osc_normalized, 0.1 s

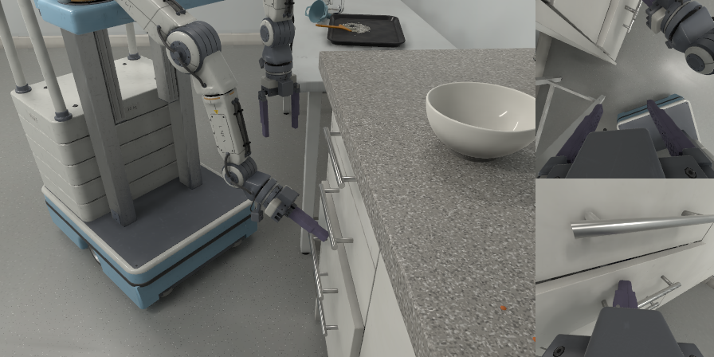R 864 -39 552, 88 22 -43, 24 -97 0, 0. L 618 88 688, 7 -2 -100, -28 -96 0, 78. Camera 1283 -658 1226, -57 59 -57, 73 69 -1

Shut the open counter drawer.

[0.020, 0.021, 0.001, 0.005, 0.000, 0.019, 1.00, 0.000, 0.000, 0.000, 0.000, 0.000, 0.000, -0.94]
